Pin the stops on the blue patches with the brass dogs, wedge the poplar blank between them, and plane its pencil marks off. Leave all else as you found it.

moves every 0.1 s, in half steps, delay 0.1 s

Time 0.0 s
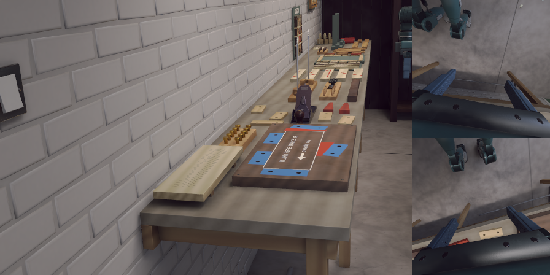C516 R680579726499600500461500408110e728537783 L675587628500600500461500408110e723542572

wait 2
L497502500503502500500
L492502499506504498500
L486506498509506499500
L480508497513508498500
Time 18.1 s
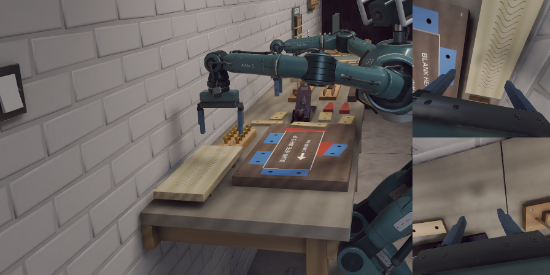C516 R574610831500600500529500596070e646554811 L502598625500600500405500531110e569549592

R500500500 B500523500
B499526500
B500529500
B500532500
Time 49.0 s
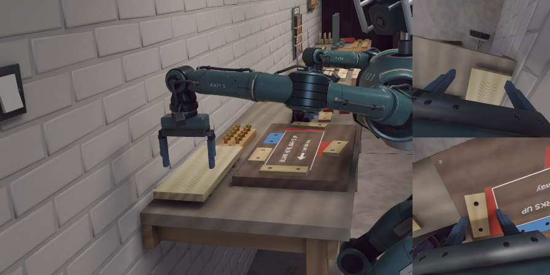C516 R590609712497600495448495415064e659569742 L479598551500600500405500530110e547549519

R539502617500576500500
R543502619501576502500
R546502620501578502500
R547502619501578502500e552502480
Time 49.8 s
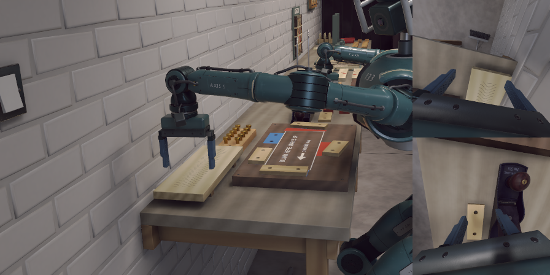C516 R611610763492600500401492515064e682569734 L479598551500600500405500530110e547549519

R526502560503542500500
R510502527
hold
hold
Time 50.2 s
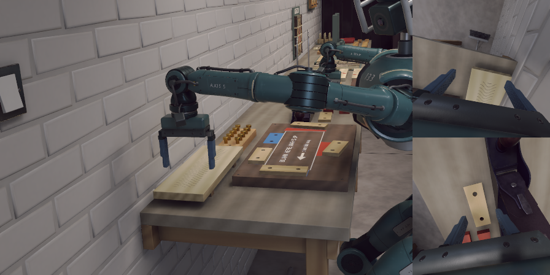C516 R613610769492600502404491528064e683569734 L479598551500600500405500530110e547549519

R499500498500500500500
hold
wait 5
R499500498500500500496
hold
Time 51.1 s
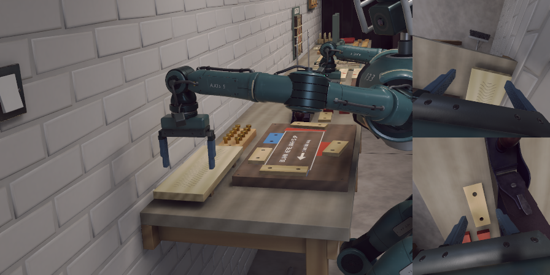C516 R613610768492600502404491528061e683569734 L479598551500600500405500530110e547549519

R502510499
R506526498500498500500
R508546497
R505560497
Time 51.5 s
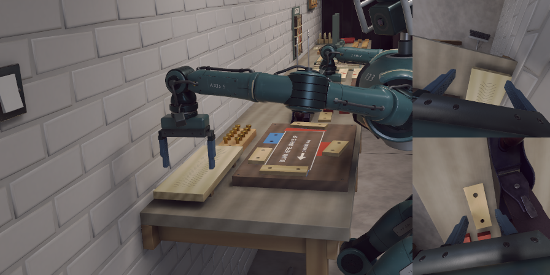C516 R613615768492600502404492527060e684569733 L479598551500600500405500530110e547549519

R503560498e508504497
R500546500e504508499
R498526501
R498512501
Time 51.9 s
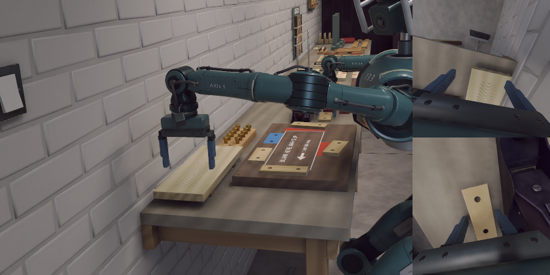C516 R614625768492600502404491527060e685569733 L479598551500600500405500530110e547549519

hold
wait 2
R500498500500500500478
hold
hold
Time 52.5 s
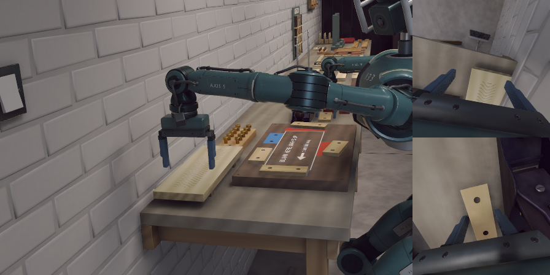C516 R614625768492600502404492527054e685569733 L479598551500600500405500530110e547549519

hold
hold
hold
R500482500
R500448500
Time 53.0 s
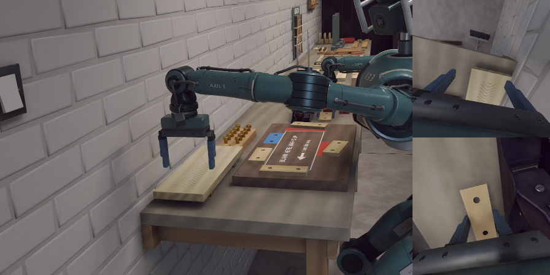C516 R614625768492600502404492527049e685569733 L479598551500600500405500530110e547549519

R495418486
R488406459
R474416428
R460442401
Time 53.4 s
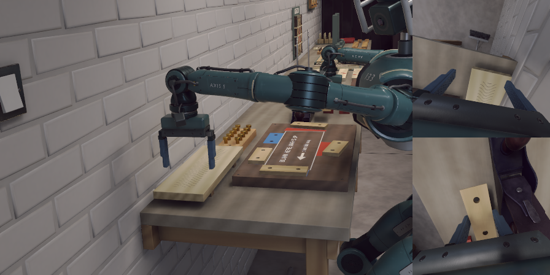C516 R612608762492600503404491527049e684569733 L479598551500600500405500530110e547549519

R444468386498502501500
R431484382
R422496386
R415504391
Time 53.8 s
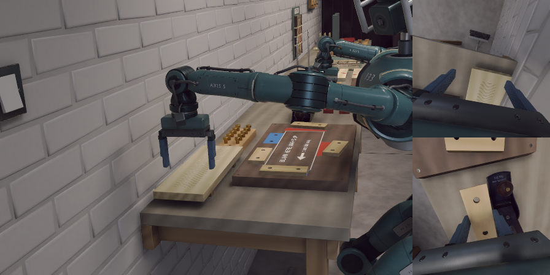C516 R600602739491600503404491528049e674568738 L479598551500600500405500530110e547549519

R409510395497502500500
R407514399e378498525 Le498500501
R405516401500502500500
R405516403
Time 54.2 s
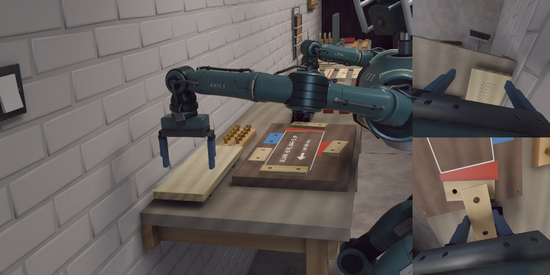C516 R581604718492600502405492529049e648568743 L479598551500600500405500530110e547549519

R403522404
R401524408498502501500
R409522417
R425520435
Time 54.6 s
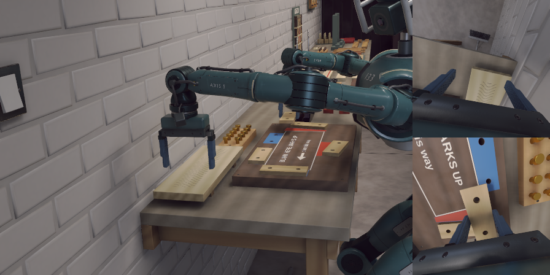C516 R560608698493600503405492530049e620569739 L479598551500600500405500530110e547549519

R449516460
R476508483
hold
hold
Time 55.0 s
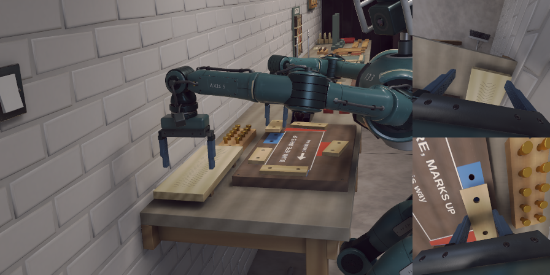C516 R551611691492600502405492530049e612570736 L479598551500600500405500530110e547549519

hold
hold
R493508476
R485516452e460498482
R483522448
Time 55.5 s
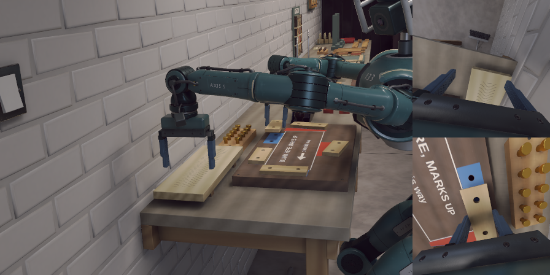C516 R550612687492600502405492530049e609570734 L479598551500600500405500530110e547549519

R487520460
R492522479
R497522492
R500514500
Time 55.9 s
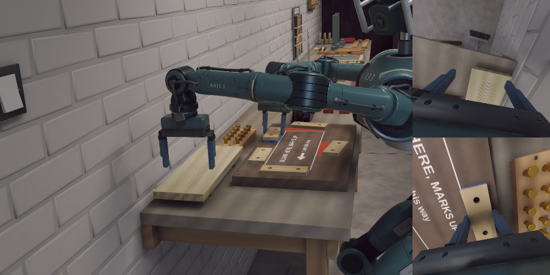C516 R548616680492600503405492530049e605572732 L479598551500600500405500530110e547549519

hold
hold
R500500500500500500515
hold
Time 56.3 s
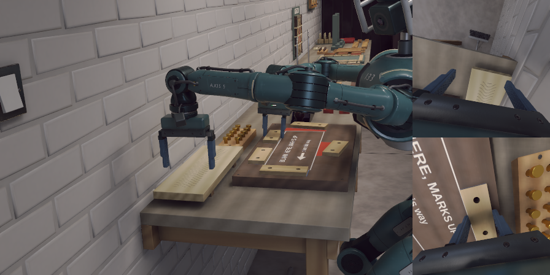C516 R548618680492600503405492530049e605572732 L479598551500600500405500530110e547549519

hold
hold
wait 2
R500488500
R500464500
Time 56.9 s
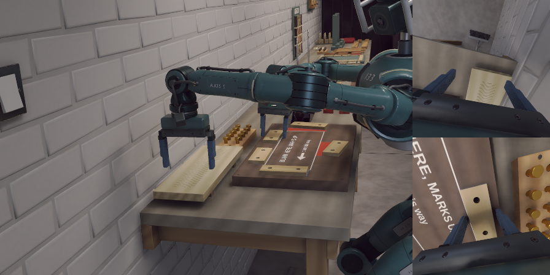C516 R548618680492600503405492530064e605572732 L479598551500600500405500530110e547549519

R492448516
R476448542496500498500
R460464568492500496500
R451486583490500497500
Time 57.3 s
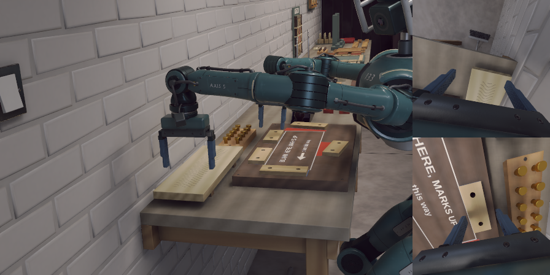C516 R545608686493600500405493530064e606568732 L479598551500600500405500530110e547549519

R447500591490500497500
R447504594490500497500
R449504587492500496500
R458504572493500497500
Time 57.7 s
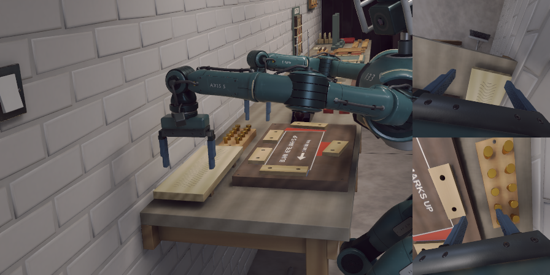C516 R534607705496600493405498531064e605569732 L479598551500600500405500530110e547549519

R472502547496500498500
R486502522
hold
hold
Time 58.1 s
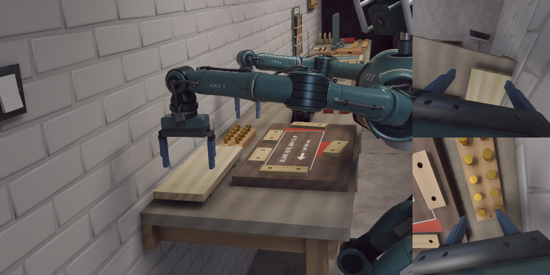C516 R529607713497599490405501531064e603569730 L479598551500600500405500530110e547549519

hold
hold
R501520502498500501468
R502540503
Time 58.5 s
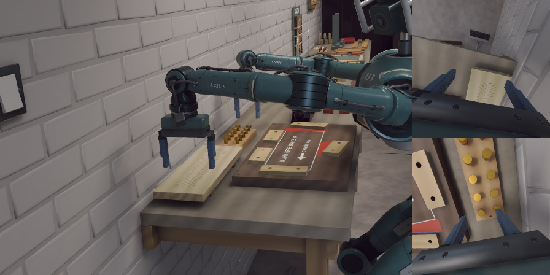C516 R529609713497599490405500531060e603569731 L479598551500600500405500530110e547549519

R502544503
R501534502
R500518500
hold
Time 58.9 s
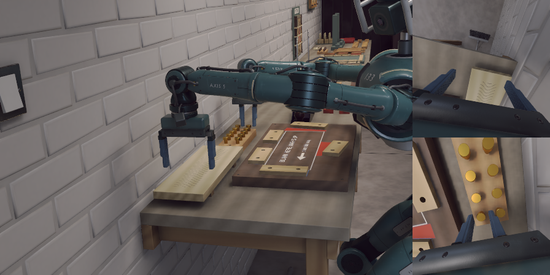C516 R529616714497599489405500531032e604573731 L479598551500600500405500530110e547549519

hold
R500500500500500500477
hold
hold
hold
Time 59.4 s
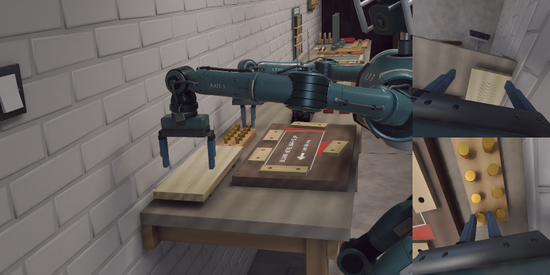C516 R529616714497599489405500531019e604573731 L479598551500600500405500530110e547549519

R500496500
R500476500
R499452496
R499430481
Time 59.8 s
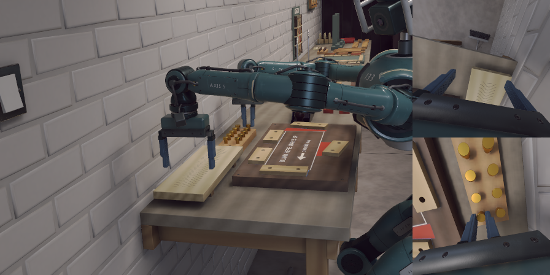C516 R529611714497599489405500531018e604571731 L479598551500600500405500530110e547549519

R502424457
R504448419
R504480387
R504500370e467492474
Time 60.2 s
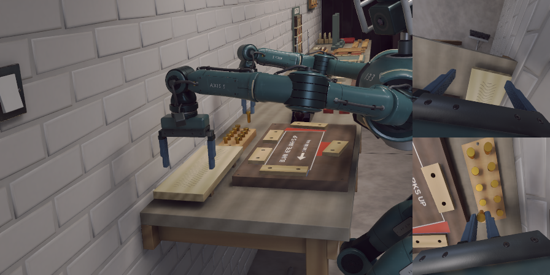C516 R530601702496599490405500531018e599567728 L479598551500600500405500530110e547549519

R505502369
R506500371
R505498369
R505498369
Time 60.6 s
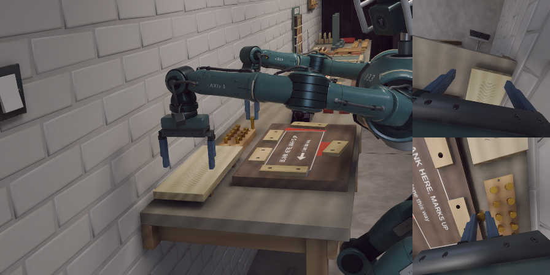C516 R531601674497599490405500531018e590565720 L479598551500600500405500530110e547549519

R506500371
R506500371
R505500372
R505500372
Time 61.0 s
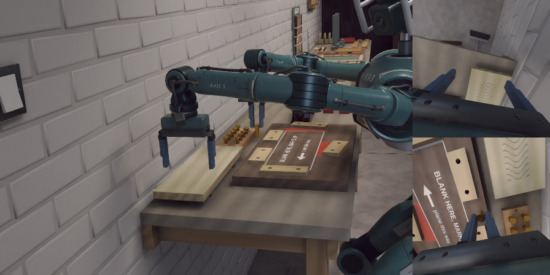C516 R532601647497599490405500531018e579564706 L479598551500600500405500530110e547549519

R506500371
R505498369
R505498372
R506500371
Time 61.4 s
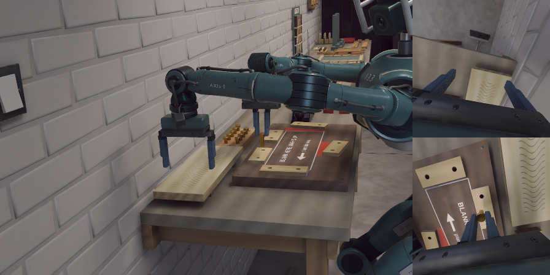C516 R533601620497599490405500531018e571562685 L479598551500600500405500530110e547549519

R505502376
R504512399
R502520430
R500516466
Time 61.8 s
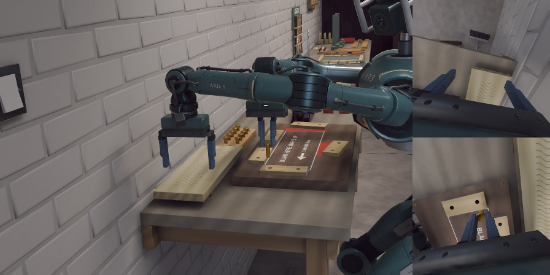C516 R534603595497599490405500531018e569561666 L479598551500600500405500530110e547549519

hold
R500500500
hold
hold
R501514502503500500500
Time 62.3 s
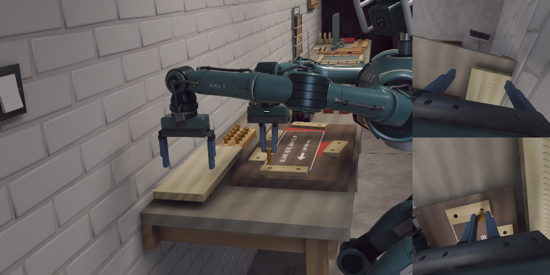C516 R534604593497599490405500531018e569562665 L479598551500600500405500530110e547549519

R501528502506500501500
R500536500
R500534500
R501534502
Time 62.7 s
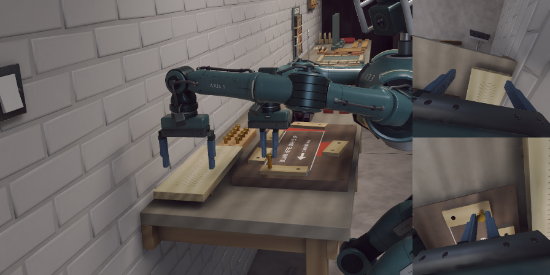C516 R534610594496600492405499531018e568565665 L479598551500600500405500530110e547549519

R500532500
R499528498
hold
R499504498
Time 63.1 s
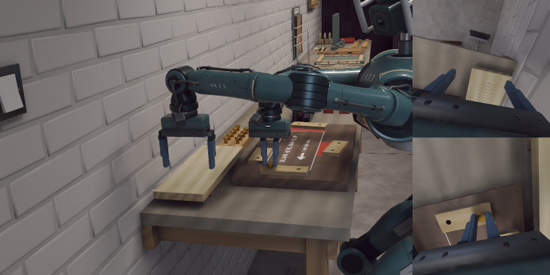C516 R534615594496600492405499531018e568567665 L479598551500600500405500530110e547549519

hold
R499504498500500500513
hold
hold
hold
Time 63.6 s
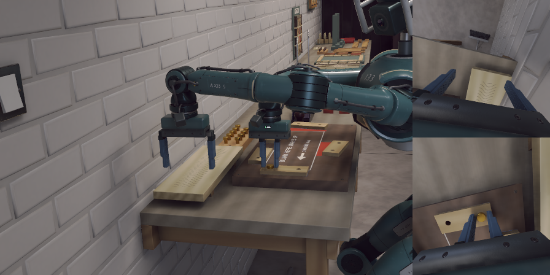C516 R534615594497600492405499531031e568567665 L479598551500600500405500530110e547550519

R498494501
R499470506
R498446518
R492454562
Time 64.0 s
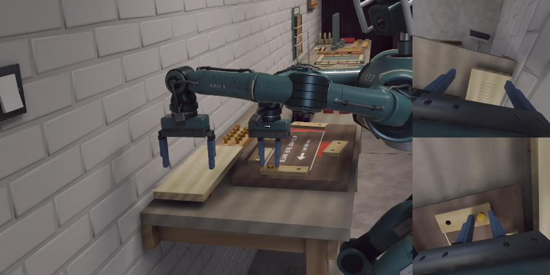C516 R534611594496600492405499531031e568564666 L479598551500600500405500530110e547549519

R486480605
R483496632499500498500
R483500632
R483502632
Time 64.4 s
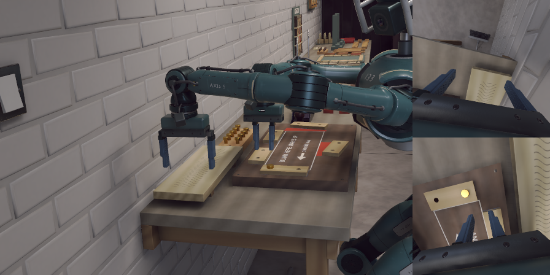C516 R531607616496600492405499531031e571564687 L479598551500600500405500530110e547549519

R484502634500500500500
R484502634
R484502634
R484502634
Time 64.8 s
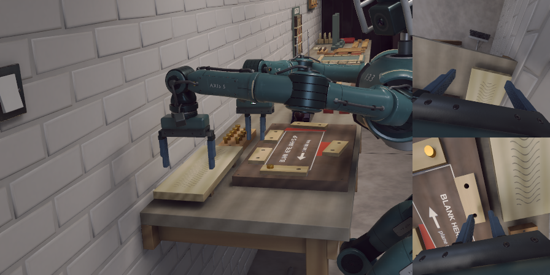C516 R527607648496600491405499531031e580566706 L479598551500600501405500530110e547549519

R483500635500500500500
R483500632
R483502635
R483502632500500500500
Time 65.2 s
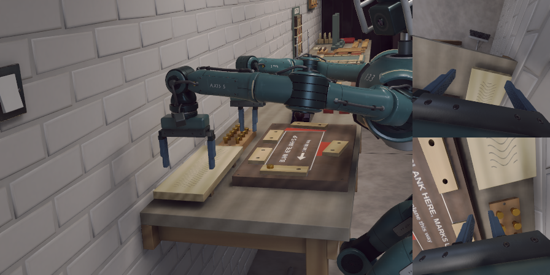C516 R525607672496599491405499531031e589567719 L479598551500600500405500530110e547549519

R483502632
R483502632
R483504632500500500500
R487518620
